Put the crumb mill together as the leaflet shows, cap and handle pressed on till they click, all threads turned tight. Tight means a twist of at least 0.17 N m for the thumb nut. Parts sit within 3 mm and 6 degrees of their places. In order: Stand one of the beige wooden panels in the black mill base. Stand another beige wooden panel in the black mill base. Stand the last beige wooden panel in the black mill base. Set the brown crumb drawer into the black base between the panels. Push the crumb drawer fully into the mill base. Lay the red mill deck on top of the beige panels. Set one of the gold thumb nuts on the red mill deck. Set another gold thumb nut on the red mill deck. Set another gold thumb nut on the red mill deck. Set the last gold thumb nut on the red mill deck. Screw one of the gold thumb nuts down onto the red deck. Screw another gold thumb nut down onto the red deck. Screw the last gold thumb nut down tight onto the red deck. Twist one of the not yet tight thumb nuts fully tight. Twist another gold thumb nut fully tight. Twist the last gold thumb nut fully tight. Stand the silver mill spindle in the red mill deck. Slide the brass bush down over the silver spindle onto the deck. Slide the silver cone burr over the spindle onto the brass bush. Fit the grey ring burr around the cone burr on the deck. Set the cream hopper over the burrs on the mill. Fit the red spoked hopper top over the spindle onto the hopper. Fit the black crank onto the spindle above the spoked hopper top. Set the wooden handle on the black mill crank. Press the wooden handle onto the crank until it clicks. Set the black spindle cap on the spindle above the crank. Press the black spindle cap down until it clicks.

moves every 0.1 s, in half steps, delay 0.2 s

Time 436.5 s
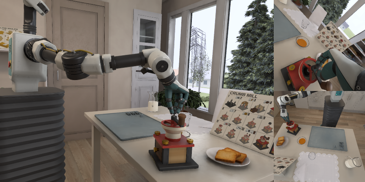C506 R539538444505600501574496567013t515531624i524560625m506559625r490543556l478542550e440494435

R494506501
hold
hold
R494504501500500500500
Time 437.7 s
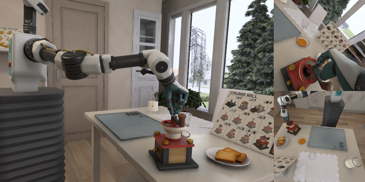C506 R539539445506600500574496567013t515531624i524560625m506559625r490543556l478542550e440494435

hold
R491500499
R491504499500500497500
R490506500
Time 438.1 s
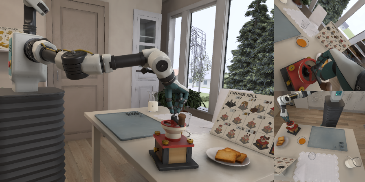C506 R539538445506600500574496567013t515531624i524560625m506559625r490543556l478542550e440494435

R492504501
hold
R494504501
hold
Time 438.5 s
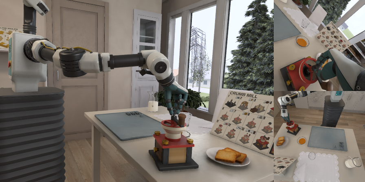C506 R538539444507600500574495567013t515531624i524560625m506558625r490543556l478542550e438492433

hold
R494494501
R494488501
R494486501
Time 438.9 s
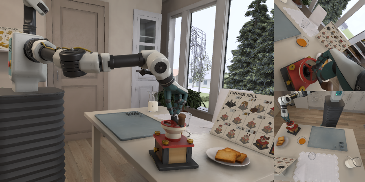C506 R538539444507600500574495567013t515531624i524560625m506558625r490543556l478542550e438492433

hold
hold
R493496503
hold
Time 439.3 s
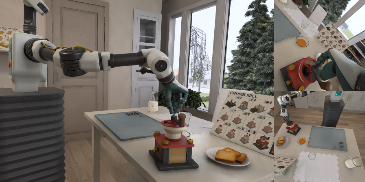C506 R538538444507600500574495567013t515531624i524560625m506559625r490543556l478542550e438491432

R497500500
R499504502499500502500
R498508503
R495508504
hold
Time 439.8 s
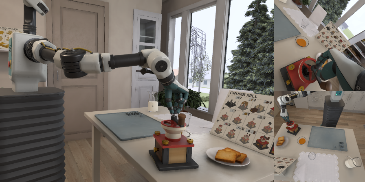C506 R539539444507600500574495567013t515531624i524560625m506559625r490543556l478542550e439493434

hold
hold
hold
hold
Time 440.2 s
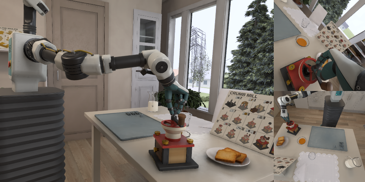C506 R539540444506600499574496567013t515531624i524560625m506558625r490543556l478542550e440494435

hold
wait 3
R494498501
R493502503
R493502503
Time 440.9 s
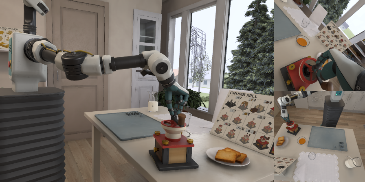C506 R539540444506600499574496567013t515531624i524560625m506558625r490543556l478542550e440494435

hold
hold
hold
R494496501
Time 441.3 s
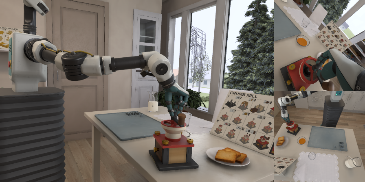C506 R539541444506600499574496567013t515531624i524560625m506558625r490543556l478542550e440495435

R494498501
R494498501
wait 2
R494496501t500508498i499496499m500496498
Rt500499500i500499500m500499500
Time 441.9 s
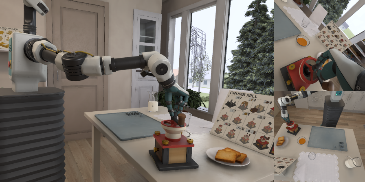C506 R539541444506600499574496567013t515531624i524560625m506558625r490543556l478542550e440495435

Rt500498500i500502500m500502500
R494492501t500496500i500504500m500504500
R494476501t500494500i500508500m500511500r500499502l500499501
R494460501r500497503l501498505
R493466503t500498500m500506500r500498506l500499504
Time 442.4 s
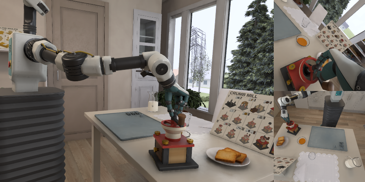C506 R539541444506600499574496567018t515528624i524562625m506560626r490543556l478542550e440495435

Rr500499504l501498504
Rl500499504
R494496501r500501504l501499504
Rt500505500i500495500m500494500r500500505l500500504
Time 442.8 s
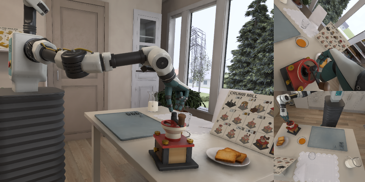C506 R539536444506600499574496567030t515524624i524569625m506569626r490540560l478540554e440493434

R494494501
Rm500494500
Rt500504500i500495500m500494499
Rt500503500i500495500m500494500
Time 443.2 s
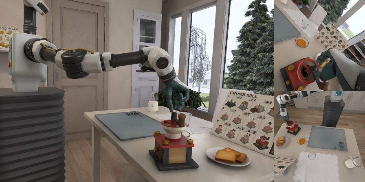C506 R539536444506600499574496567022t515528624i524565625m506565626r490540566l478539560e440493434

R492498501t500503500i500495500m500495500
Rt500504500i500495500m500495500
R492498501t500504500i500495500m500494500
Rt499504500i500495500m500494500
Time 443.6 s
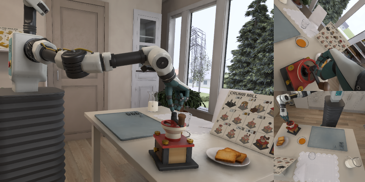C506 R539536444506600499574496567012t515531624i524560625m506558626r490540566l478539560e440492434

R494498501t499504500i500495500m500495500
R493498503t500504500i500495500
R493500503t500505500
Rt500505500
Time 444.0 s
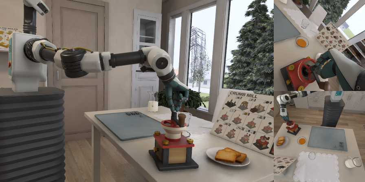C506 R539536444506600499574496567002t515536624i524554626m507552626r490540566l478539560e439492434

R493504503t500505500
R493508503t501508497i498495498m499496498r500500499l501500499
R493514503t502519492i497490496m499491495r500500497l501500497
R494520501t504530484i495485493m498486491
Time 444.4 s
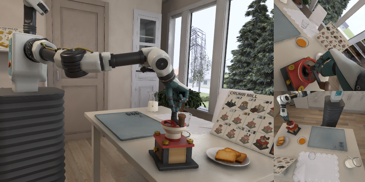C506 R539537444506600499574496567000t515540625i524551626m507551625r490540566l478539560e439492434

R494528501t505534481i495483491m498484490r500500497
R496534502i494485492r500500497l501500497
R498536503t504527485i493488494m498486492
R500532503t503524488i495489495m498488495r500500497
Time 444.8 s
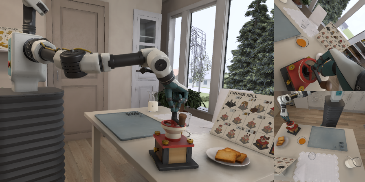C506 R538538444507600499574495567000t516545623i526547624m507548623r490540563l479539557e439493434

Rt504525487i495488495r500500497l500500498
Rt504526486i495487494m499489495
R502530501t504528485i496487493m499491495r499501498l500501498
Rt503525488i496490495m499494497
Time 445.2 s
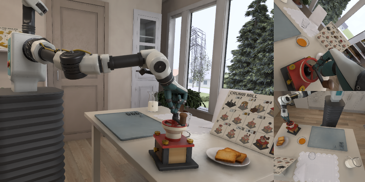C506 R538539444508600499574495567000t515544623i523548625m506545622r491540560l479539554e440494435

Rt505530484i495487493m499491495r499501498
Rt505531482r500501498l500501499
hold
R499530504m499490494r500501499l500501499
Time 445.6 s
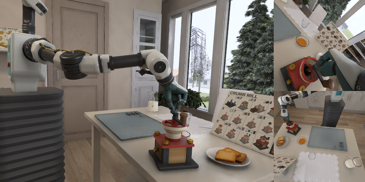C506 R538539444508600499574495567000t515544623i524547624m505544621r490541558l479540553e440494435

R499532504r500501499
Rl500501499
Rt504530483m499490495r500501499
Rt504527485i494487493
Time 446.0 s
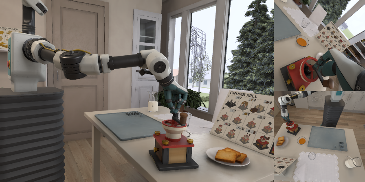C506 R538540444507600499574495567000t516547622i525547624m505544621r490542556l478541551e440494435

hold
R503526507
R503518507
R504508505
R504496505
R501486506
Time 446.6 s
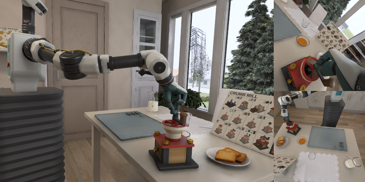C506 R537540444507600499574495567000t516548621i524548625m505543621r490543556l478542551e439494435

R499480504i495485492
R499478504i494484492m499489494
R496482502i495485492m499491494
R493490503i495484492
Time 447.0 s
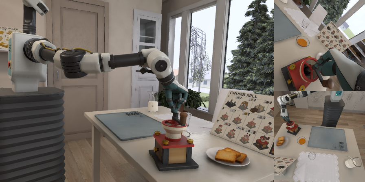C506 R538538444506600500574496567000t516548622i524549625m505543621r490543556l478542551e439492434

hold
hold
hold
hold
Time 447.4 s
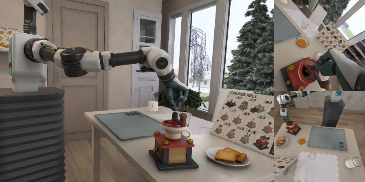C506 R539536444506600499574496567000t516548622i524549625m505543621r490543556l478542551e439491433

R494496501t503522487i496487493m499494496r500500501l500500501
R494494501t500504496i500501499m500507501r500500503l500500503
Rt498482501i502515501m500516503r500498509l500499505
R495496504t497473503i502516502m500524505r500499506l501498504
Rt497474503i502515501m499521505l500499503
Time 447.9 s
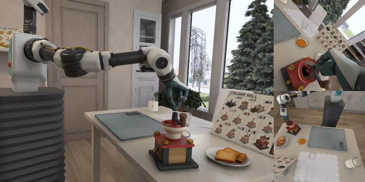C506 R539536444506600499574496567000t517549621i524552626m506545621r490543557l478542552e439491433

R498498503t499485501i500510500m500514502r500500502
Rt500496500i499504499m500505500l500500502
hold
R496496502r500500502
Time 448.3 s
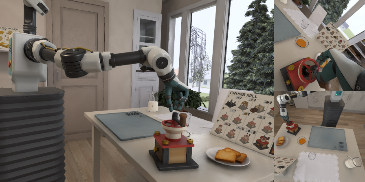C506 R539536444506600499574496567029t514523623i526568626m505568626r490541563l478540556e440492434

R496498502r500499501l500500501
R495504504t501501501i499499500r500499501
R494510501i499499499
R494516501t501501501l501499502
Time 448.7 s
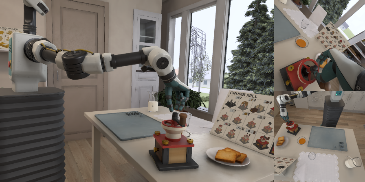C506 R539536445506600499574496567032t514523623i525570626m506570625r490541566l478540558e440493435

R494516501
R493512503l501499501
R493508503
hold
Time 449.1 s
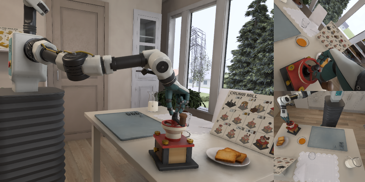C506 R539540445506600499574496567030t515524625i524569625m506570625r490540566l479539560e440495436

hold
hold
Rt500506500i500496501m501495500
hold
Rt500506500i500495500m500495500
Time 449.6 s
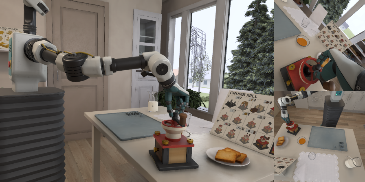C506 R539541445506600499574496567030t515524625i524569625m506570625r490540566l479539560e440495436

Rt500505500i500493500m500494500
Rt500505500i500493500m500494500
R494496501t500500499i500494500m500494500
Rt500503499i500498499m500498499
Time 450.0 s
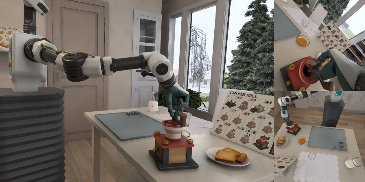C506 R539541445506600499574496567019t515530625i524564626m506564626r490540566l479539560e440495436

Rt501510497i499496498m500496498r500500499l500500499
Rt501518495i499494498m500495497r500500497l500500497
Rt502521493i498491497m499492496
R493494503t502519494r500500497
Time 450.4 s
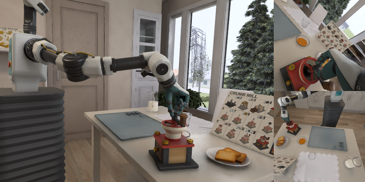C506 R539541445506600499574496567016t515530625i524560626m507561626r490540566l479539559e440496436

R492490504m499491496r500500497l501501498
R491488506t501512497i499494498m500494498l501501498
R489488505t501513496m500493497r500500497l501501498
Rt501515496i499493498r500500497l500500498
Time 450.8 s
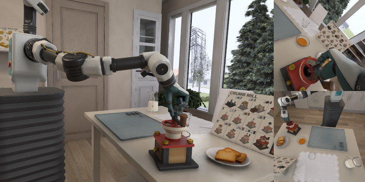C506 R539541445506600499574496567013t515532624i524560625m506561625r490540562l479539556e440495435

Rt501517494i499492497m500492496l500500498
R493492503t502518494m500491496r500501497l500500498
Rl500501498
hold
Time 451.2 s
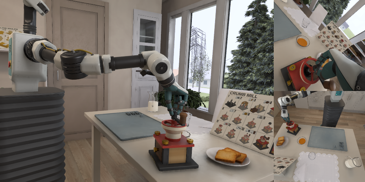C506 R539540445506600499574496567013t515532624i524560625m506561625r491540559l479540554e439493434

hold
R492498501r499501499l500501499
R492504501501498498500
R492504501
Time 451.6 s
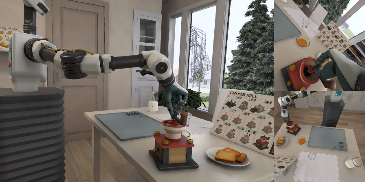C506 R539540445506600499574496567013t515532624i524559625m507561625r491541557l479541552e439493434

Rr500502500
R493496503500500500500
hold
Rt502513496i498494498m499493497
Rt501505499i499498499m500498499
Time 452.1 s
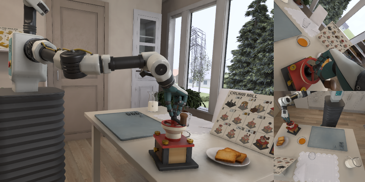C506 R538541445507600500573495568013t515532624i524559625m507561625r490543556l478542551e439493433

R493494503t500499500i500501500m500501500r500499500
Rt500497500i501503500m500503500
Rt500495500i501505500m500505500
Rt501484500i500518500m500517500r500499502l500498504
R494492501t501479500i499522500m500521500r500498506l500499503
R494476501t500484500i499518500m500516500r500500505l501498506
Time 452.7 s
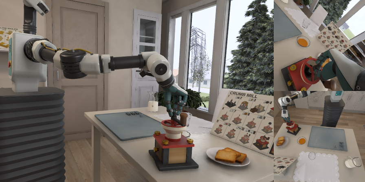C506 R538541446506600500573495568019t514529624i525562625m506564625r490542556l478542551e439493433

R494456501r500499503l500499503
R493438500r500500502l500500503
R493428500r500500502l500500502
R493424503r500500503
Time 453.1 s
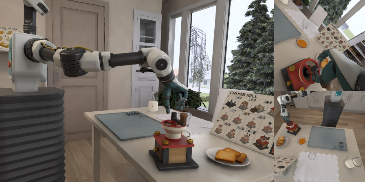C506 R538535446506600500573495568059t515510625i524584625m507584626r490541562l478540556e439491433

R493426503
R494438501r500500502l500500501
R494454501r500500502
R493474503
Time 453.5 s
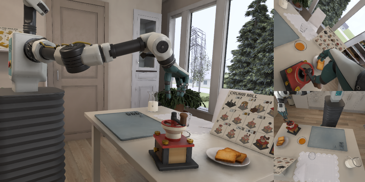C506 R538520445507600500573495568060t514509625i524584625m507584626r490541565l478540558e440487433

Rl501499501
hold
hold
R496514499499496502500t501504500i500495500m500495500
R496534499499492504500
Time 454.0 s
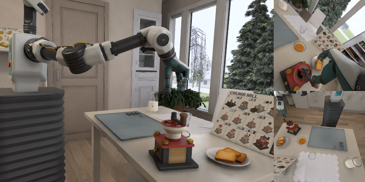C506 R538516445506600500573495568060t514509625i524584625m507584626r490541566l479539560e441488435

R498554503500490507500t500504500i500495500m500495500
R499560502500490507500t500504500i500497500m500497500
R496552502501490506500m500498499r500500499
R494538501499492504500t501508499i500495500m500495499r500500498l500501498
